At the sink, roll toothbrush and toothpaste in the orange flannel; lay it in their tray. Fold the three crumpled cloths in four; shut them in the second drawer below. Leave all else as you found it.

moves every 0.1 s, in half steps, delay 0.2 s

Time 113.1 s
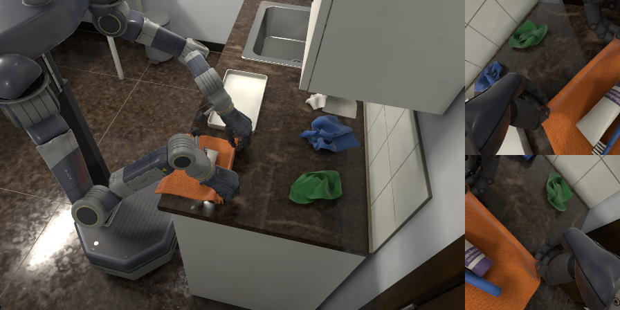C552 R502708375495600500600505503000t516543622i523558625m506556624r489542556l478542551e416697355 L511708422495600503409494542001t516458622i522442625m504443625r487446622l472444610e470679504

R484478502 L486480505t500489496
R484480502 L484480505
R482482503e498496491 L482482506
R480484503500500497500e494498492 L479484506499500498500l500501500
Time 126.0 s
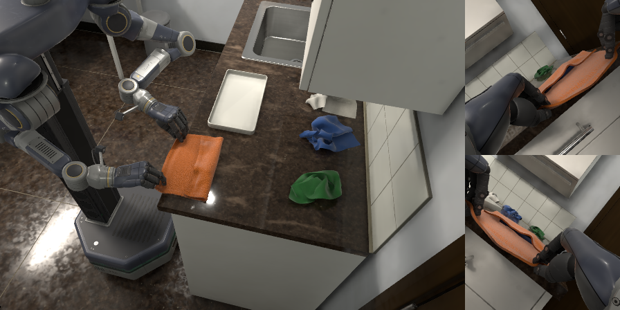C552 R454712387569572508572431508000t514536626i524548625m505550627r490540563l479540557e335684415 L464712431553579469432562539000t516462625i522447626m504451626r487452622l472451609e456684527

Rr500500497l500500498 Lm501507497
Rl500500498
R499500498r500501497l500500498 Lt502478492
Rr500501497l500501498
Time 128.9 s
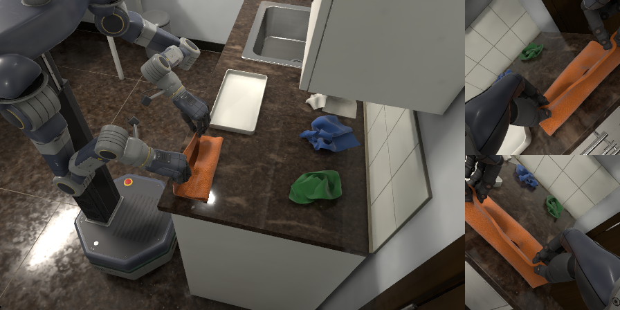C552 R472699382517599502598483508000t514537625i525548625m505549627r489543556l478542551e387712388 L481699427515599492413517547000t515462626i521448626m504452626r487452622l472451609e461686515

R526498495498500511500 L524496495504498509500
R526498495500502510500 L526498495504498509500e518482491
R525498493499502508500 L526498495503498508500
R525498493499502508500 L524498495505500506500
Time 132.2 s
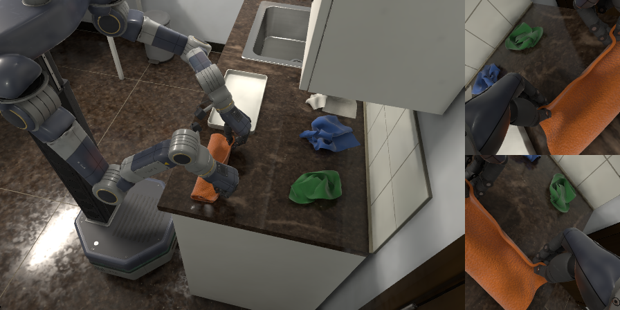C552 R501705376489599500599511506000t514537625i524548625m505549627r489543556l478542551e423701375 L509705421491599504411490545000t515462626i521448626m504452626r487452622l472451609e473675503

R503504500 L504504502502500503500
R500502500
R497500500500500500500 L498500501501500502500
hold
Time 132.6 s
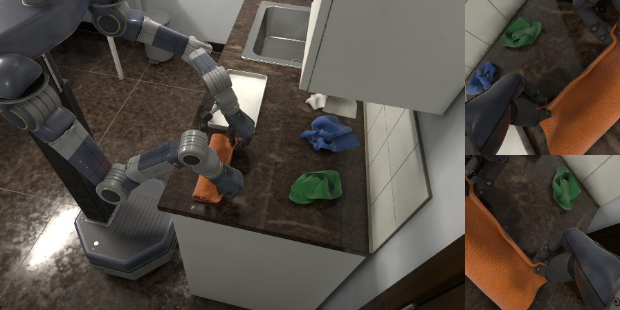C552 R503707376483599499598517506000t514537625i524548625m505549627r489543556l478542551e426699375 L512707420485599507412484545000t515462626i521448626m504452626r487452622l472451609e474674501

hold
R500502500500500503500 L498502501
R500504500 L498504501501500502500
R500506500500500503500 L500506500502500503500
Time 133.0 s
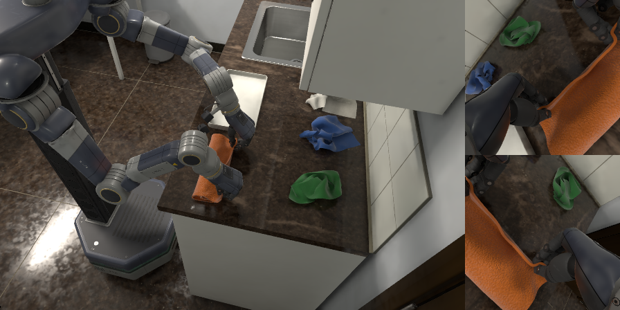C552 R503707376483599500598517506000t514537625i524548625m505549627r489543556l478542551e426699375 L512707420484598507412483544000t515462626i521448626m504452626r487452622l472451609e474674501

R500508500500500503500 L500506500502500503500
R500506500500500503500 L501506502
R500502500i496491496m500489494 L501504502501500502500
R500500500t502517494i497495498m500493496r500499502l500499501 Lt501483494i499508497m500503498r500498500l500498500
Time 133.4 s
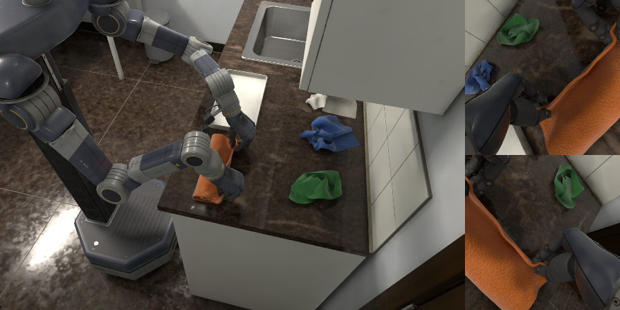C552 R503709375480598500598520506000t514537625i524548625m505549627r489543556l478542551e426699375 L512708420482598509412480544000t515462626i521448626m504452626r487452622l472451609e474674500

Rt501509497i499501499m499500497r500499503l501499502 L500498500t500491497i500503499m500498499r500496500l500496500
R500498500t499499498i500509500m499508498r500498508l501498507 L500498500t500502499i500492501m500489500r500489500l500491500
R502498499t500502499i500505500m499504499r500499505l501499505 L501498502t500498499i500499499m500495499r500495500l500495500
R502500499t500494500i500511500m500510500 L503498500t500506499i500490499m500489499r500492499l500492500
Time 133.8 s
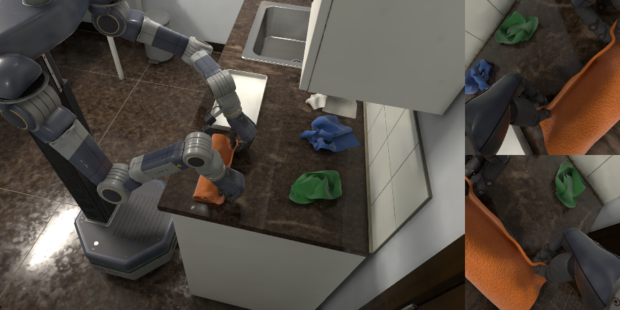C552 R504709375480598499598520506000t515537625i524550625m507550626r490542557l478541552e427699375 L512709420482598509413479544000t515462626i521447626m504451626r487451622l472449609e474674499

R502498499t500495500i500506500m500506500r500500502l500500502 L502498499t500502500i500498499m500497500r500497500l500496500
R503496500t500492500i500507500m500507500 L502498499t500508499i500493499m500493500r500492500l501493500
R503496500t500496500i500503500m500503500r500500502 L503496498t500504500i500498500m500497500r500495500l500495500
R504496499t500495500i500504500m500505500r500500502l501500501 L504494499t500507500i500494500m500494500r500493500l500493500
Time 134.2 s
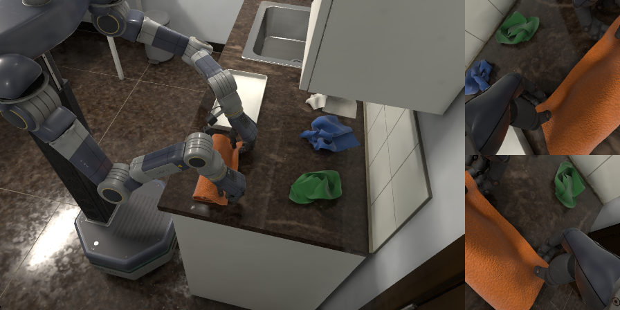C552 R504709375480598499598520505011t515534624i524560625m506560625r490541563l478540557e427698375 L513709420482598509413479544010t515465624i521440626m504440625r487442621l472440609e474674499

R504492499i500504500 L504492499t500504500i500496500r500496500
R504490499t500495500i500505500m500505500r500499501 L504492499t500505500i500495500m500495500r500495500l500494500
R503490500 L502490499
R500488500t500496500i500503500m500503500 L500488500t500505500i500496500m500496500r500496500l500495500
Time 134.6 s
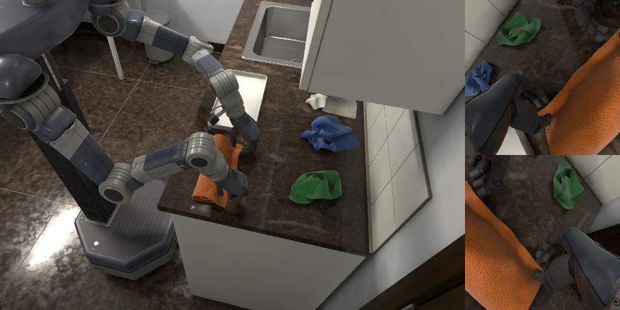C552 R506708375480598499598520506022t515528624i524565625m507565625r490541565l479540559e428697374 L514708420482598509413479544021t515471624i521435625m504435625r487434622l472433609e475673499

R496486498500498497500t500496500i500504500m500504500 L497486500498498497500i500497500m500497500r500497500
R494482495501496494500 L496482501496496495500t500505500i500496500m500496500r500496500l500496500
R494480492500496493500t500496500i500504500m500504500 L496478501497494492500i500496500m500496500r500496500l500497500
R493476490500494490500 L494476499496494491500t500504500i500496500m500496500r500495500l500496500e504492505
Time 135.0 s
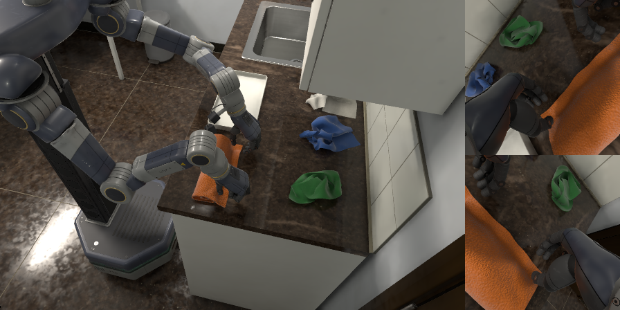C552 R506706374480598499598520506031t515524624i524570625m507570625r490540566l479540559e430696374 L515706419482598508412481544031t515476624i521430625m504430625r487430622l472427609e475672498

R490476487502494489500t500496500i500503500m500503500 L494476499496494491500t500504500i500496500m500496500l500497500
R491476484500492490500 L494476499496492491500t500504500i500496500m500496500r500496500l500496500
R489476483501490492500 L493478498497492492500t500504500i500497500m500497500l500497500
R486476475503486490500 L491478494497494492500t500505500i500496500m500496500r500496500l500495500
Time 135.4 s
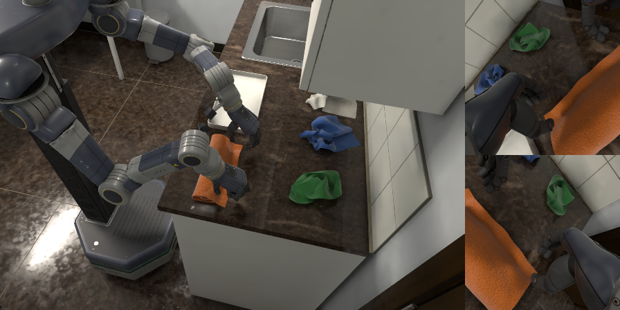C552 R505701372487599499599513510039t515520624i524574625m507574625r490540566l479540559e428697373 L515701419488599505409487540040t515481624i521426625m504425625r487425622l472423609e476671500

R482476466501482492500 L484476492497494492500
R473476455502474493500 L477476490498492491500t500505500i500495500m500495500r500495500l500495500
R467476447502470493500 L473478488498492491500l500497500
R466482446502470493500 L471482485498492494500t500505500i500495500m500495500r500495500l501497500
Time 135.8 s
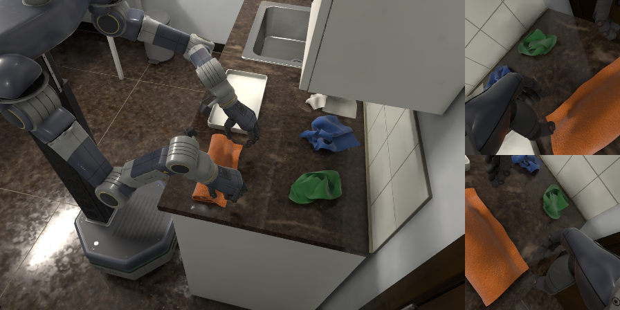C552 R503697368494600499598506519041t515518624i524575625m507575625r490540566l479540559e427697370 L513697418493600502407493536049t515485624i521422625m504421625r487421622l472418609e476670499

R467488450502472493500t500499500i500501500m500501500 L472486483498492494500i500497500m500497500l500498500
R470494455504476495500 L474494482499494496500t500504500i500496500m500496500r500496500l501498500
R473498458504478495500t500498500i500502500m500502500 L475500481500494497500i500497500m500497500l500497500e504494479
R471498459502480496500 L474502479500494497500t501504500i500496500m500496500r500496500
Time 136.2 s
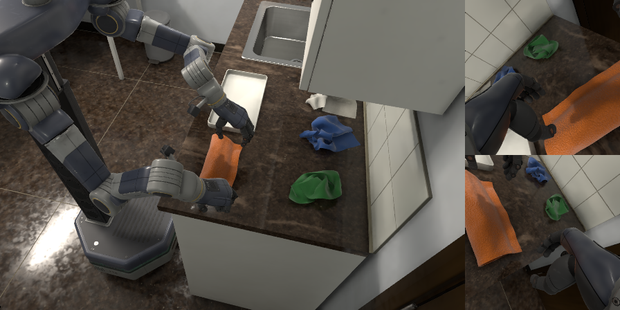C552 R496692355500600500591500542042t515518624i524575625m507575625r490540566l479540559e426695363 L507692414500600499404500529060t514491624i521416625m504416625r487415622l473413609e476670496

R471498459502480496500 L475502477498492497500i500497500m500497500l500497499
R472498461504480495500i500501500m500501500 L472502473498494497500t500504500i500497500m500496500r500496500l500496499
R475498464505482496500t500499500i500502500m500501500e485490467 L473504475500494497500t500503500i500497500m500497500
R476500468503486498500e480488460 L476504475500494497500t500504500i500497500m500497500r500497500l500496498
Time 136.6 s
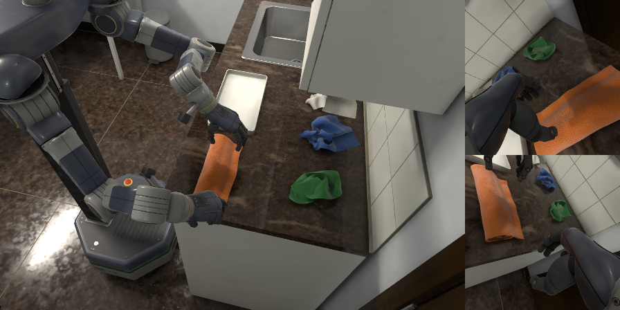C552 R491692345503600503582496557045t515517624i524577625m507577625r490540566l479540559e424694358 L502693409502600499403502524068t515495624i521412625m504412625r487411622l473411609e477670490

R478500471502488499500t500498500m500502500e479490466 L478504474499494498500i500497500m500497500r500497500l500497499
R483498481500490497500e485492474 L479504476499496498500t500503500i500497500m500497500r500497500l500497499
R489498488500494497500e488494481 L481504482499496498500t500503500i500496500m500497500r500496500l500497499
R495498496 L485502487t500503500m500497500l500498499
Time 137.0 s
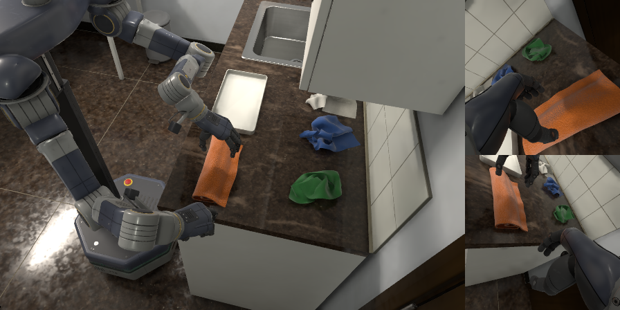C552 R486692337505600506575492566048t514516624i524579625m507578625r490540566l479540559e420692351 L497694403504600499402504520076t515499624i521408626m504408625r487407622l473406607e476670483

L490502490500498500500
L495500496
hold
hold
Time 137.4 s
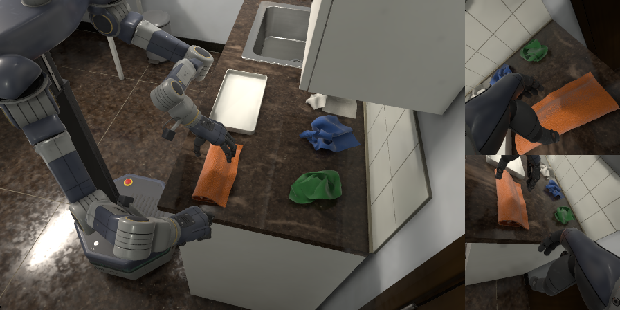C552 R484692336507600506573491568049t514515624i524579625m507580625r490540566l479540559e419691348 L494695399505600499402505518083t515502624i521404626m504404625r487404622l473404607e476670478

R497498502500498500500
hold
R498498501500500500500
hold
hold
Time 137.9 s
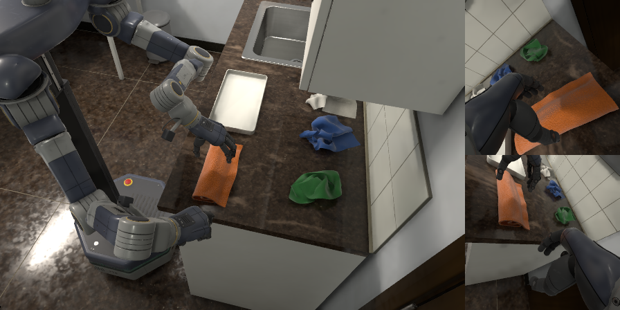C552 R484692336506600506572491568049t514515624i524579625m507580625r490540566l479540559e419691348 L494694399505600499402505517083t515502624i521404626m504404625r487404622l473405607e476669478

R502498509 L505500514500502500500t500498500i500502500m500503500r501502500l499500500
R504498515e496500498 L513500523501504502500t500494501m500501500r501505500l500503501
R506498521e494500495 L519500531501506504500t500496500i500502500m500503500r500503500
R508498524t501501500m500499500e495502496 L522500536501510504500t500497500m500501500r500505500l500502501
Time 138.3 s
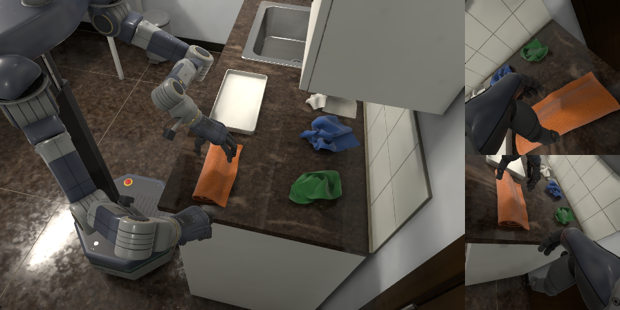C552 R485692336506600506572491568049t514515624i524579625m507580625r490540566l479540559e419691348 L495695400505600499402505518081t515501624i521405626m504405625r487405622l473406607e476670479

R510498530500504500500e494502499 L526500538501510504500t500493500i500504500m500503500r500504500
R512500536498510501500e491504502 L528500539502510506500t500496500i500504500m500505500r500505500l499502500
R517502542500516503500t500506500i500497500m500498500r500500499e496510511 L528500539501510504500t500496500i500504500m500505500r500505500
R520504550498522504500t500502500i500498500r500500501e503514520 L526502538501510504500t500497500i500504500m500505500r500505500l500505500
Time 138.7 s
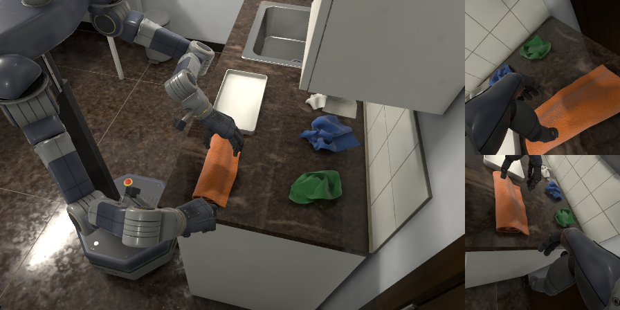C552 R487692342506600506574491567048t515515624i524579625m507579625r490540566l479540559e417692348 L501695408501600500403501525072t515495625i521408626m504408625r488410622l473410609e476671488

R524504557496526505500t500505500i500497500m500497500r500500499 L524502532501510504500t500496500i500504500m500505500r500505500
R525506559496530505500t500499500i499500500m499500500r500500501 L521502524501508504500i500504500m500505500r500505500l500504500
R525508559496534505500i500499500m500499500 L517504519501506502500t500496500i500505500m500505500r500504500
R525510556496536505500t500499500 L514506515501506502500t500496500i500505500m500505500r500504500l500504500
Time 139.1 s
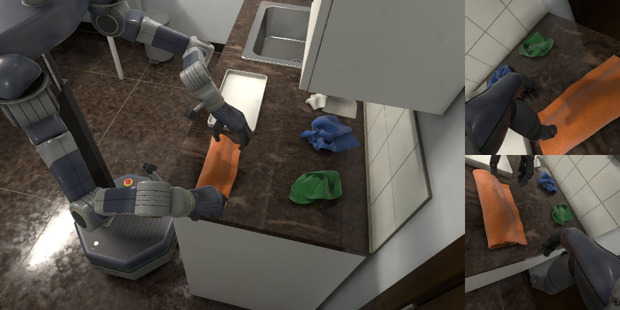C552 R491693351504600504583495555043t515519624i524577625m507577625r490540566l479540559e417694352 L506695414498600501405498532063t515491625i521413626m504413625r488416622l473415609e476671496

R524510555496534505500m500499500 L513510513501506502500t500496500i500505500m500505500r500503500
R523512553496532505500 L511510512500506503500t500496500i500505500m500505500r500504500l500504500
R521512547498530504500t500505500i500498500m500498500r500500499 L511514512500506503500t500496500i500505500m500505500
R518514539498526504500t500503500i500497500m500497500 L510516510500506500500t500496500i500505500m500505500r500504500l500504500e498500514
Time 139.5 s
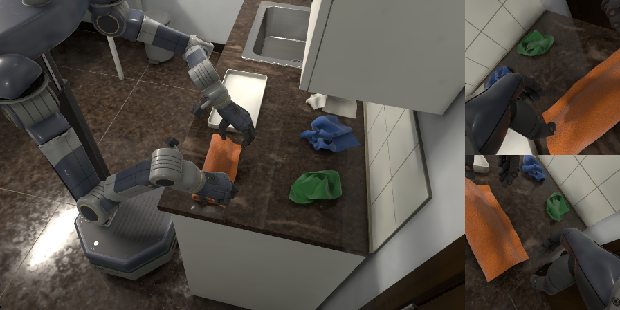C552 R498696365499600500596501529043t515518624i524576625m506576625r490540566l479540559e419697358 L510697418496600502407495537051t515486625i521419626m504420625r488421622l473420609e475672500

R515520533498522504500t500503500i500498500m500498500 L508516507500504500500t500496500i500505500
R513528530499520506500t500508499i499496500m500495499r500500498l500500498 L508516507501504502500t500498500i500502500m500501500r500504500l500504500
R510532523501516504500t500501500i500499500m500499500r500500501l500499500 L504518505t500492499i500504500m500502500
R507532515500510503500t500506499i500497499m500497499r500500499 L501518502500502500500t500499500i500501500m500501500
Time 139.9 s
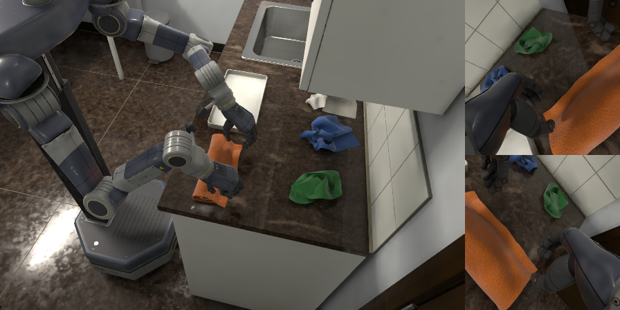C552 R502700373495600500599505510036t515522624i524573625m506573625r490540566l479540559e421698363 L512701420494600502409494541041t515482625i521426626m504426625r488425622l473424609e474672503

R502526509t500498500i500499500m500500501r500500501 L498520501t500493499i500505499m500503499
R500520503500502500500l500500501 L498522501t499500500i500501500m500502500
R498516501 L498520501t500495500i500503500
R498512501 L498518501t500502500i500499500
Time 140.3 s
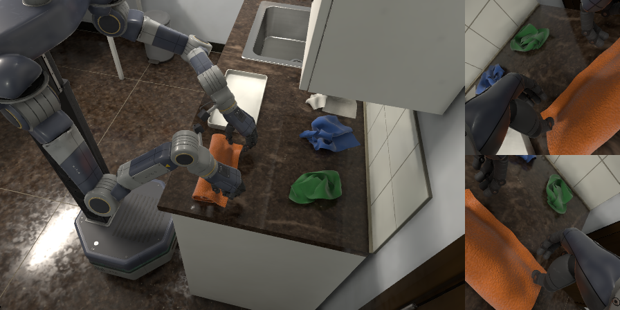C552 R504707376493600500600507503030t515525624i523570625m506571625r490540565l479539559e420700366 L513706420494600503410493542033t515476624i521429625m504428625r488428622l473426609e473674503

R497508500 L498514501
R497506500 L498510501t500503500
R498506501 L498506501
R498506501 L498506501
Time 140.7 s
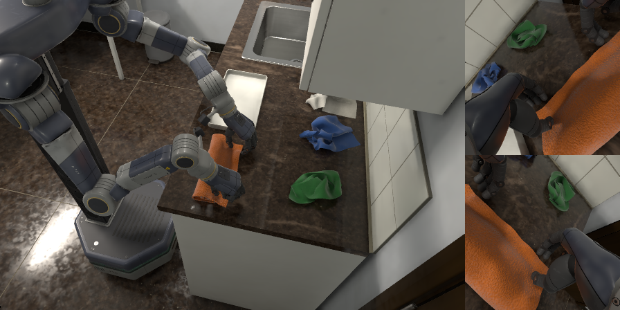C552 R504710376493600500600507503032t515524624i523570625m506571626r490540566l478539560e419701367 L513710420494600503410493542033t515477624i521429625m504429625r488428622l473426609e472677504

R498504501t500499501
R497504500 L497502500
hold
hold
